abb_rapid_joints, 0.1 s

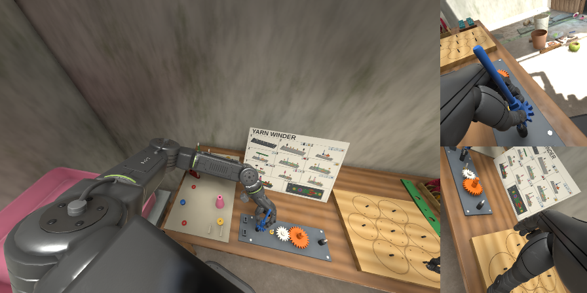R joints -30 77 23 94 111 -65 -65, 400 -463 209, 0 0 -100, 58 82 0, 81, tips 13 -10 103, 18 89 104, 3 90 105, -11 90 102, -24 88 86. L joints 58 33 -92 98 101 -46 -20, 353 -15 106, -47 -9 -88, -21 98 1, 10, tips 12 -26 104, 20 -47 105, 5 -51 105, -9 -36 47, -18 -35 43. Torso joints 808. Base. Camera 124 38 700, 61 34 -72, 49 -87 0
T_ROB_R: MoveAbsJ [-29.6,76.7,23.2,93.8,111.4,-65.4,-65.4], vmax, fine, tool0;
T_ROB_R: g_MoveTo 80.6;
T_ROB_R: Set_thumb [12.6,-10.5,103.3];
T_ROB_R: Set_index [17.7,89.1,104.2];
T_ROB_R: Set_middle [3.3,89.7,105.3];
T_ROB_R: Set_ring [-10.5,90.0,102.1];
T_ROB_R: Set_little [-23.7,87.9,85.7];
T_ROB_L: MoveAbsJ [58.0,32.6,-91.7,97.5,100.7,-46.3,-20.2], vmax, fine, tool0;
T_ROB_L: g_MoveTo 10.3;
T_ROB_L: Set_thumb [12.2,-26.2,104.0];
T_ROB_L: Set_index [20.0,-47.1,105.0];
T_ROB_L: Set_middle [5.1,-51.1,105.2];
T_ROB_L: Set_ring [-8.9,-36.0,46.9];
T_ROB_L: Set_little [-18.4,-34.8,42.7];
Set_torso [808.3];
Set_base [0.0,0.0,0.0];

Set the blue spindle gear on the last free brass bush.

T_ROB_R: MoveAbsJ [-29.7,76.6,23.4,93.9,111.3,-65.4,-65.3], vmax, fine, tool0;
T_ROB_R: Set_thumb [12.5,-10.3,103.3];
T_ROB_R: Set_index [17.8,89.0,104.3];
T_ROB_R: Set_middle [3.3,89.6,105.3];
T_ROB_R: Set_ring [-10.6,89.9,102.2];
T_ROB_R: Set_little [-23.7,87.8,85.8];
T_ROB_L: MoveAbsJ [56.8,22.6,-91.2,86.3,100.2,-46.1,-21.0], vmax, fine, tool0;
T_ROB_L: g_MoveTo 0.0;
T_ROB_L: Set_thumb [12.8,-37.1,101.0];
T_ROB_L: Set_index [18.8,-41.4,103.0];
T_ROB_L: Set_middle [4.9,-44.7,102.7];
T_ROB_L: Set_ring [-8.6,-35.8,47.0];
T_ROB_L: Set_little [-17.8,-34.0,43.3];
Set_base [0.1,0.0,0.0];
